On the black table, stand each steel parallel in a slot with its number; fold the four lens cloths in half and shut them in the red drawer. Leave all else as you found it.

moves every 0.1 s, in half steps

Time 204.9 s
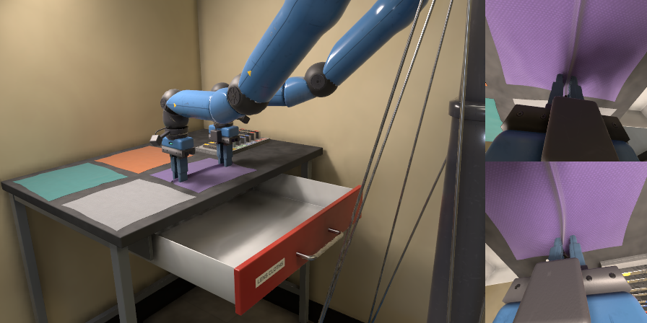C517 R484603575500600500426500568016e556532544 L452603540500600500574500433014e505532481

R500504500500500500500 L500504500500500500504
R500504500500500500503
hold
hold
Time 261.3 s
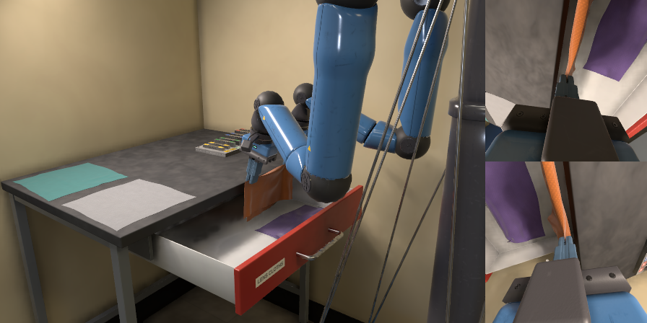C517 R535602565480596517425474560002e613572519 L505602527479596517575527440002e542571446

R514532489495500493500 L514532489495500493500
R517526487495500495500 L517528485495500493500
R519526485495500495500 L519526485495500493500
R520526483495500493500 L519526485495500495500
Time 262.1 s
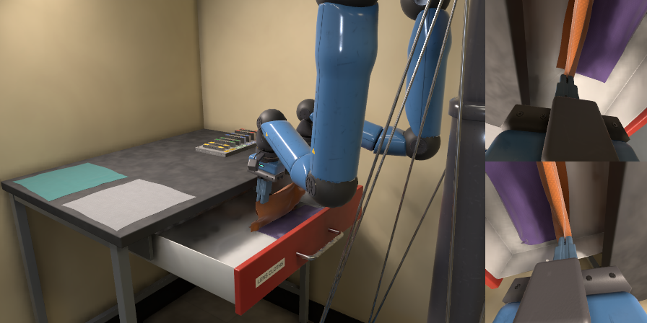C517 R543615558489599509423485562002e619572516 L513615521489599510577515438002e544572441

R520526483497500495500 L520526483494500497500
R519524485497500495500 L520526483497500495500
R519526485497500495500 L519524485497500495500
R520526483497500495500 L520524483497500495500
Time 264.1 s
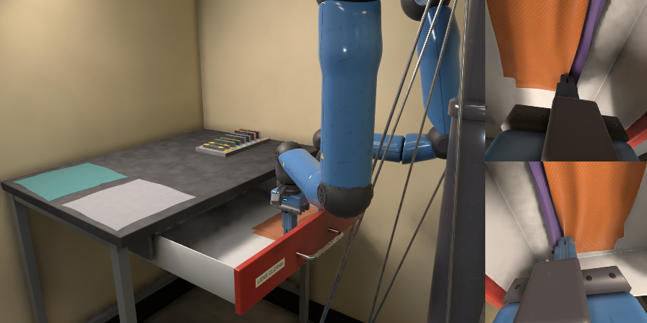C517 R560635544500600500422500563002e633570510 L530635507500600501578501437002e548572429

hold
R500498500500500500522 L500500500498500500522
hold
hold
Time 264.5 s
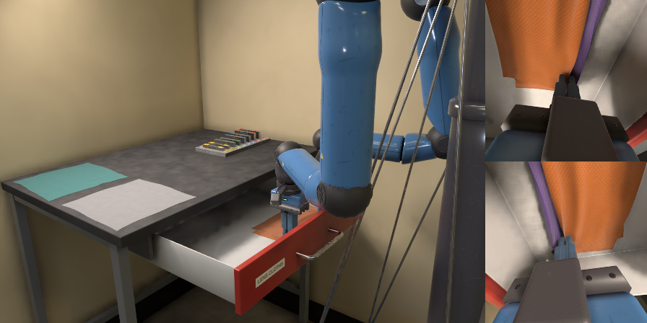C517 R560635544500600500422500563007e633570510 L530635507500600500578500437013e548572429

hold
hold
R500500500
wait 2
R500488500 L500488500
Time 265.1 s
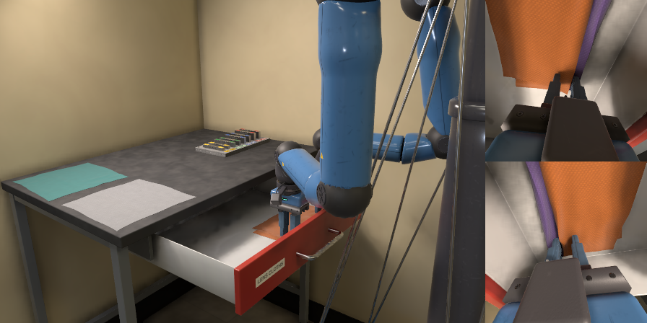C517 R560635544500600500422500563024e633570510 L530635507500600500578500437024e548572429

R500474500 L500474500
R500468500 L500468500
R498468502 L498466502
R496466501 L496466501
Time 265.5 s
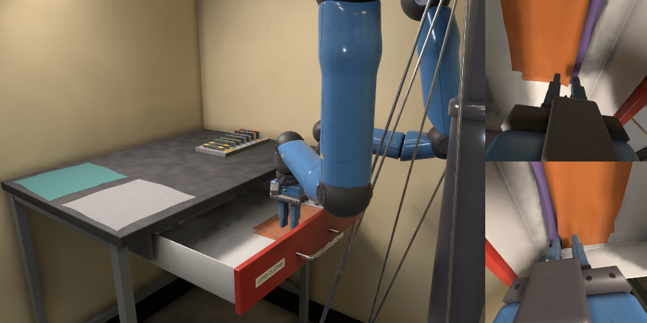C517 R560627545500600500422500563024e633570510 L530627507500600500578500437024e548572429

R493464503 L495466503500500500500
R489460506502500502500 L488460508504500503500
R480452510505500505500 L480450510505500505500
R471438515507500507500 L471440513505500507500
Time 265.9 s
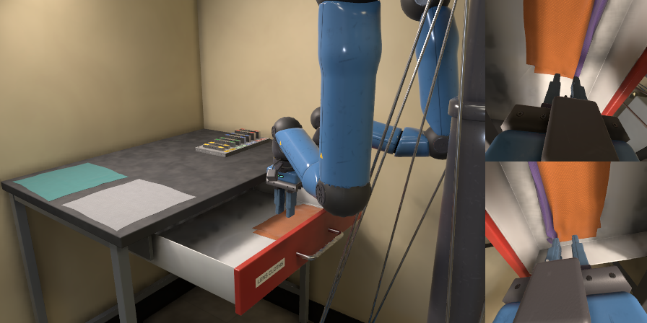C517 R557617546497600503422496562024e631570511 L527617509497600503578504437024e547572431

R464430517508500510500 L464432517506500509500
R457428520508500510500 L459428522508500512500
R455432524506500509528 L455430524508500512528
R446440526507500507500 L446440526506500509500
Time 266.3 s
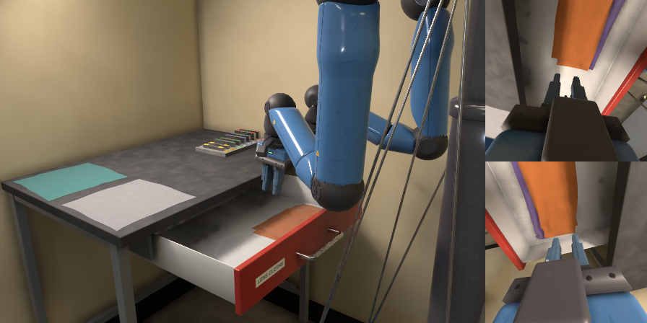C517 R547602551489599509423486562024e623572515 L517602514489599509577514438024e546572436

R437450528505500505500 L437450530505500505500
R433466532500500500500 L432466534500500500500
R428480535496502497500 L428480535496500497500
R424490536497502495500 L426488536495500495500
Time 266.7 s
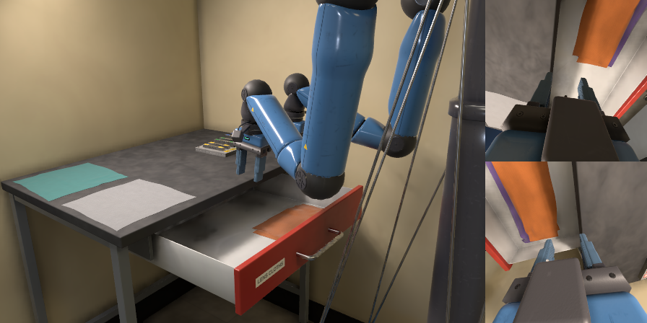C517 R531595559490599509423487563052e605572523 L501595522490599509577513438052e540571449

R424496536497500495500 L426494536495500495500
R426496534497500495500 L426498536496500497500
R426496532495500495500 L426498536496500497500
R426496532495500495500 L426496534497500495500
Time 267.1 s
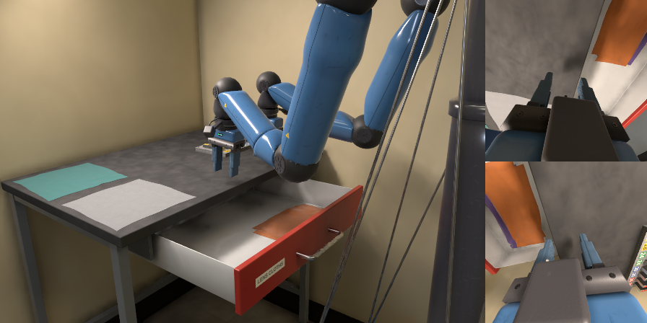C517 R514594566494600505423493563052e587567531 L485594530494600505578508437052e529566463

R426496534497500495500 L426496534497500495500
R424496536497500495500 L426498536497500495500
R426496534496500497500 L428498537497500495500
R433496532496500497500 L432496534496500497500
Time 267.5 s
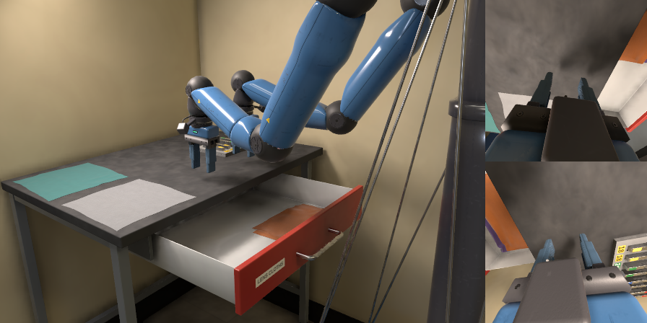C517 R498594574498600502422498563052e570558539 L468594538498600502578502437052e517558474

R442498527496502497500 L439496529496500497500
R455498522498502498500 L455496522
R471498515 L471496513500500500500
R487496506 L489498506500500500500
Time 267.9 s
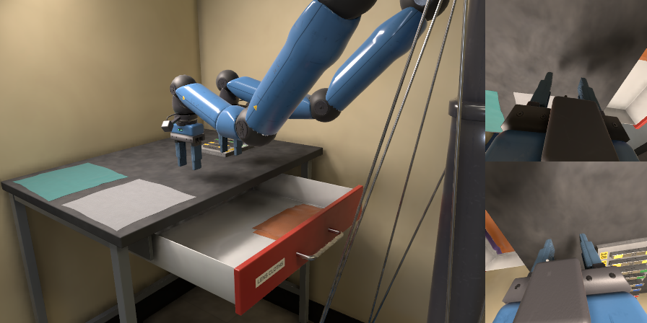C517 R489594578501600500423500564052e560550544 L459594542500600500578500437052e509550481

hold
R500498500 L502498500
R500500500
hold
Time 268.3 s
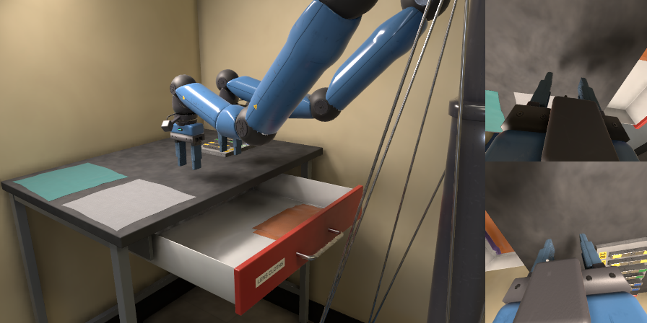C517 R489594578500600501423500564052e560550544 L459594542500600500578500437052e509550481

B500506500
B500516500
B501526500
B501536500
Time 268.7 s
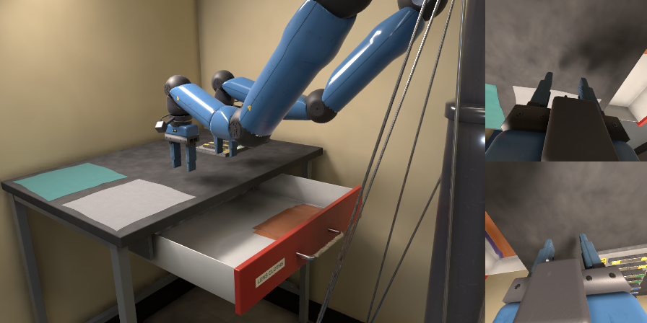C517 R484594573500600500423500564052e556550540 L454594536500600500578500437052e505550476

B501545499
B502552499
B502557499
B502560499
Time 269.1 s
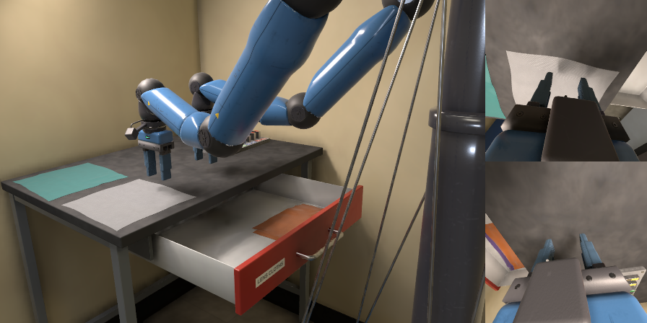C517 R468594554500600501423500564052e541550522 L438594518500600500577500437052e490550459

B502562499
B502561500
B501558500
B501553500
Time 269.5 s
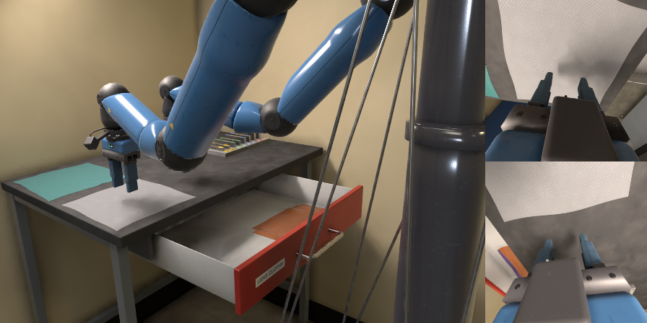C517 R450594533500600501423500564052e523550502 L421594497500600500577500437052e472550439

B502547499
B502539499
B501530500
B500519500
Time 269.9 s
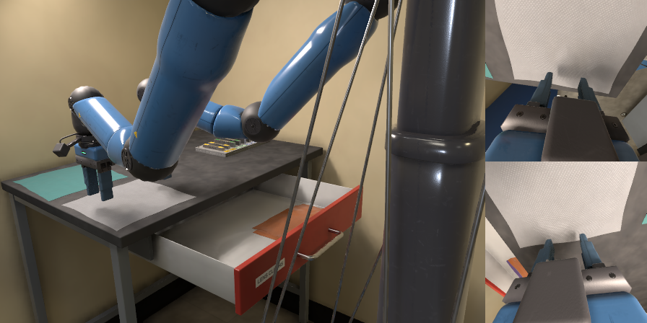C517 R440594521500600501423500564052e512550488 L410594485500600500577500437052e461550425

B500509500
hold
hold
hold
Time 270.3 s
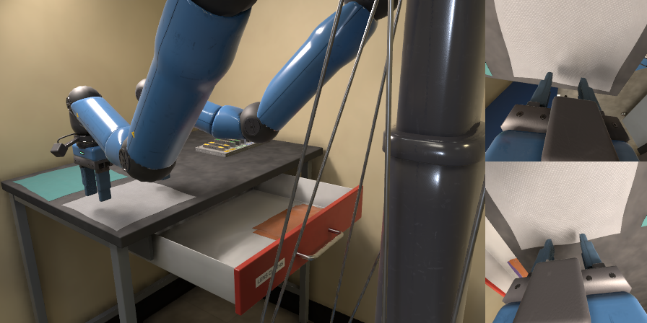C517 R440594521500600501423500564052e510550487 L410594485500600500577500436052e459550423

L498500500
hold
hold
hold
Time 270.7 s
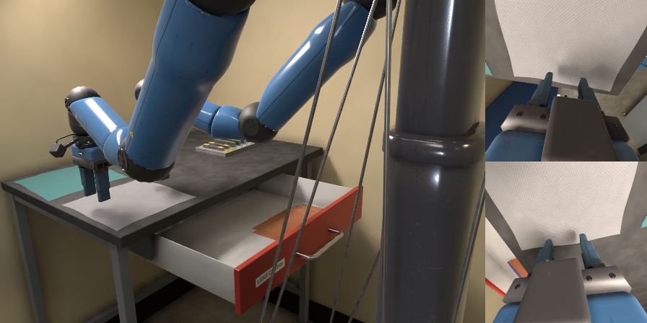C517 R439594521500600501423500564052e510550487 L410594485500600500577500437052e459550423

hold
R502512500 L500512500
R502524500 L500524498
R502530500 L498530498
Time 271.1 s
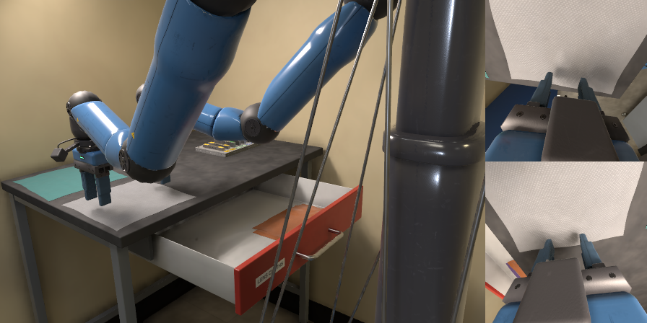C517 R440597521500600501423500564052e511550486 L410597485500600500577500436052e459550423

R502528500 L498528500
R502522500498498502500 L500520500
R502514500 L502512498
R500510500500500500500 L502510498
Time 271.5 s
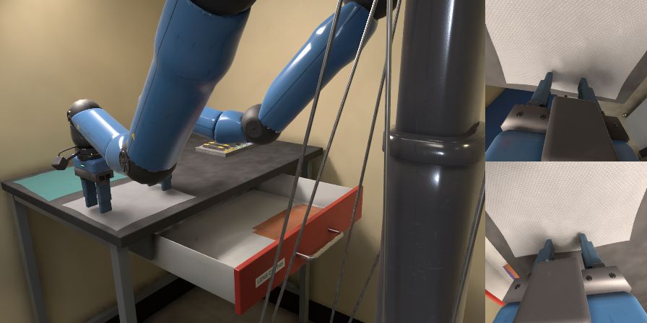C517 R440602521500600500423500563052e512551486 L410602485500600500577500437052e460551423

R500508500 L500510500
R500508500 L500510500
R500510500 L500508500
hold
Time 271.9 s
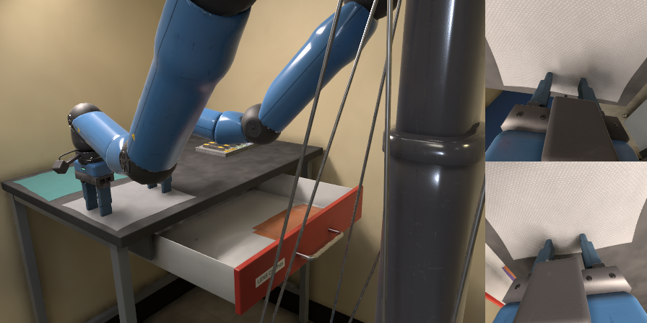C517 R440603521500600500423500564052e512551486 L410603485500600500577500437052e460551423

L500502500
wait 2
R500502500500500500490 L500502500500500500490
R500502500500500500490 L500502500500500500490
R500504500500500500490 L500502500500500500490
hold
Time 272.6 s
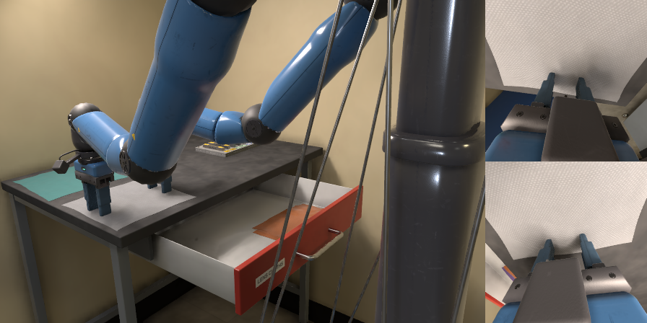C517 R440603521500600500423500564052e512551486 L410603485500600500577500436042e460551423

L500502500500500500503
R500502500500500500503
R500502500500500500495 L500502500500500500490
R500504500500500500490 L500502500500500500490
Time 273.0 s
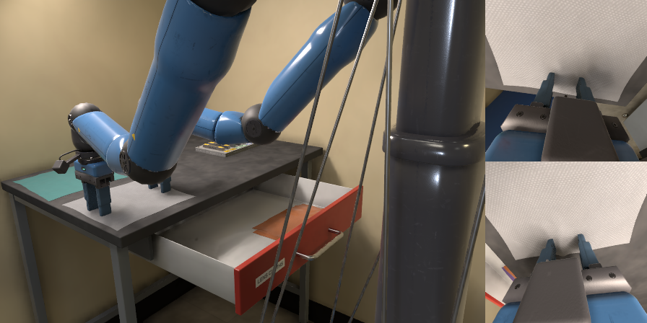C517 R440603521500600500423500564045e512551486 L410603485500600500577500436045e460551423

R500502500500500500490 L500502500500500500490
hold
R500504500500500500504 L500502500500500500504
hold
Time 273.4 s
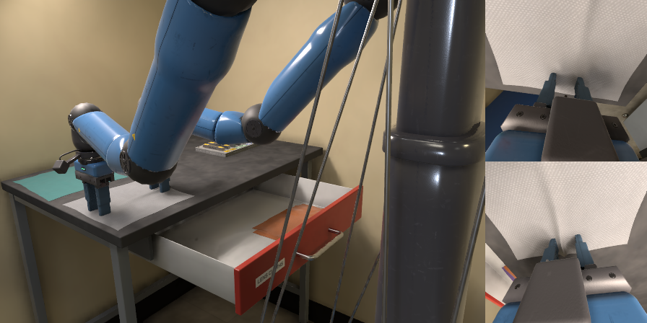C517 R440603521500600500423500564037e512551486 L410603484500600500577500436039e460551423

R500502500500500500494 L500502500500500500490
R500502500500500500490 L500502500500500500490
R500504500500500500490 L500502500500500500490
hold
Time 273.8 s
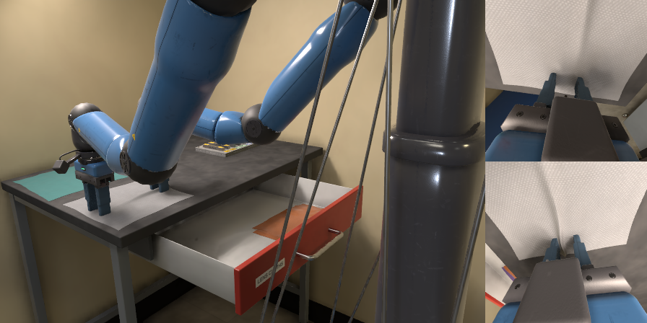C517 R440603521500600500423500564030e512551486 L410603485500600500577500436039e460551423

R500502500500500500503
L500502502500500500503
R500504500500500500490 L500502502500500500495
R500502500500500500490 L500502500500500500490
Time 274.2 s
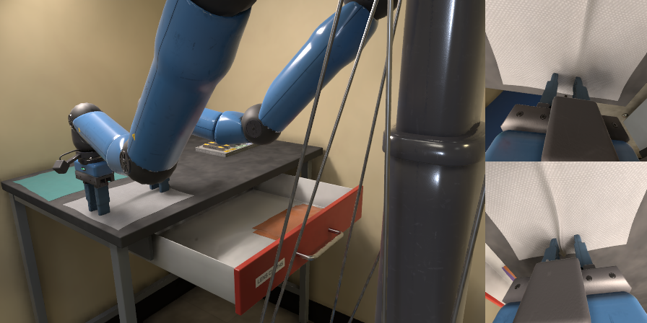C517 R440603521500600500423500564032e512551486 L410603485500600500577500437032e460551423

R500502500500500500490 L500502500500500500490
L500502500500500500490
L500502500500500500504
R500504500500500500503
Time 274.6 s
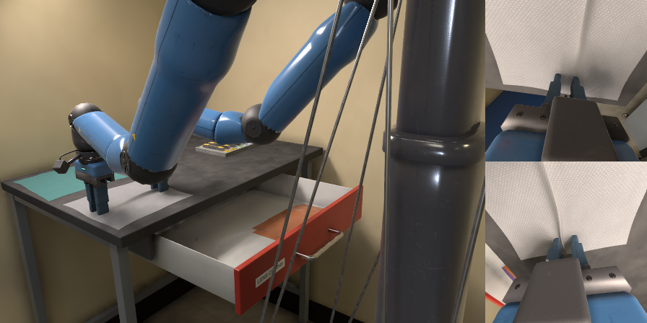C517 R440603521500600500423500563023e512551486 L410603484500600500577500436022e460551423

R500504500500500500495 L500502500500500500496
hold
hold
hold
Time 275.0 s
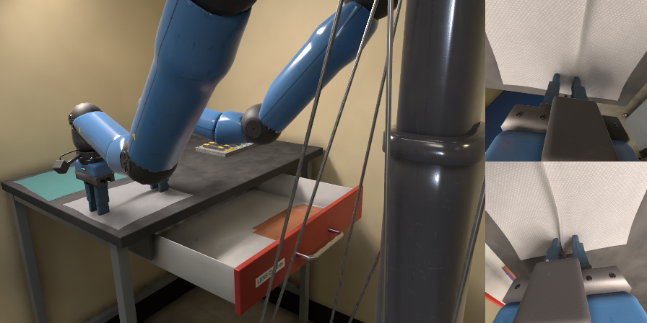C517 R440603521500600500423500563025e512551486 L410603485500600500577500436025e460551423

R500502500500500500490
hold
R500504500500500500496 L498502502500500500491
L498502502500500500491
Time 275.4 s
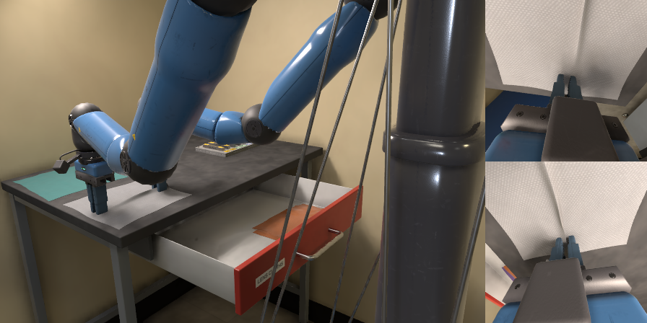C517 R440603521500600500423500563012e512551486 L410603485500600500577500436009e460551423

L500502500500500500504
hold
R500502500500500500494 L500502500500500500497
R500502500500500500494 L500502500500500500494
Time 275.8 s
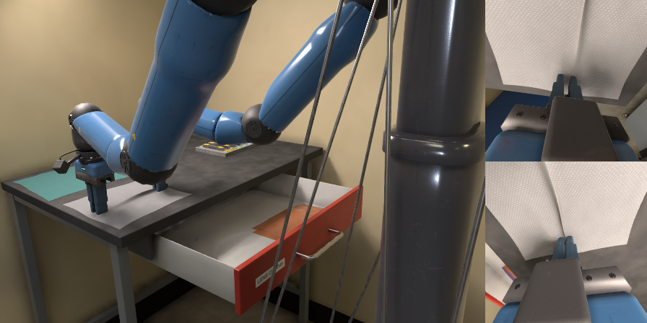C517 R440603521500600500423500563003e512551486 L410603485500600500577500436013e460551423

R500504502500500500505
hold
hold
L498502500500500498505
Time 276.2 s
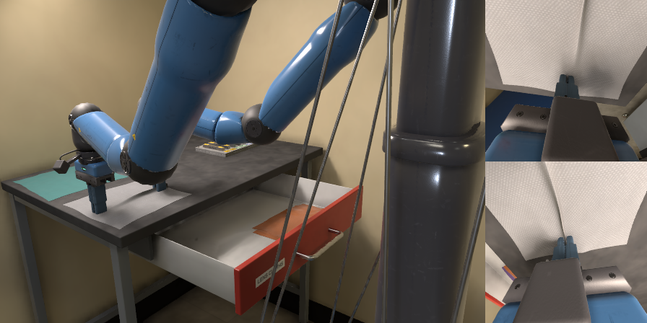C517 R440603521500600500423500563005e512551486 L410603484500600500577500436003e460551423

R500502502500500500495 L498502500500500498495
L500502500500500500500
hold
hold
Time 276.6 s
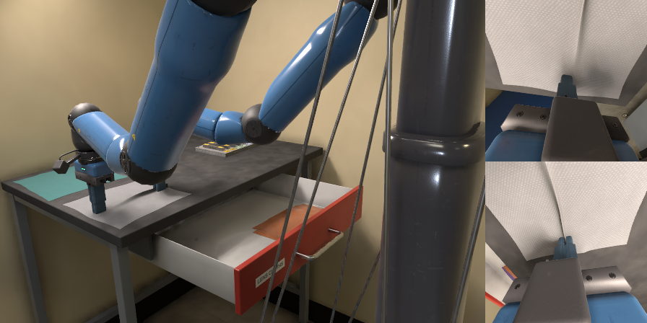C517 R440603521500600500423500563002e512551486 L410603484500600500577500436000e460551422

hold
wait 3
L498498502
L498494502500500500530
L500490500
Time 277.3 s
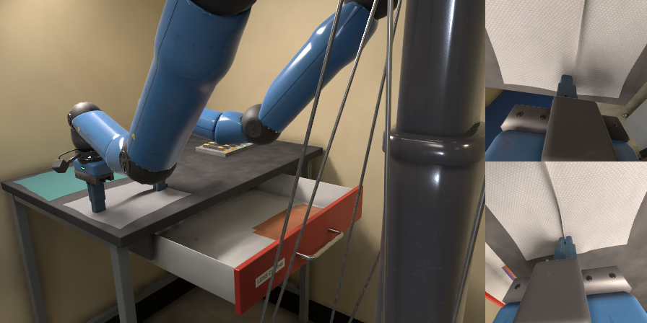C517 R440603521500600500423500563002e512551486 L410602485500600500577500436000e460551423

L502490500500500500540
L504492499500500500540
L504494499500500500540
L504498499500500500540
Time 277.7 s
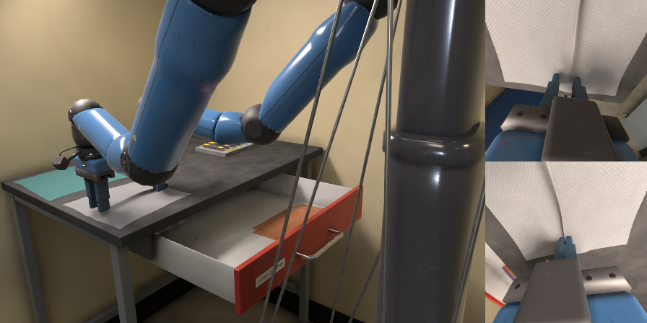C517 R440603521500600500423500563002e512551486 L411601484500600500577500436035e460551422

L502502500500500500532
L500506500
L498506500
L500506500
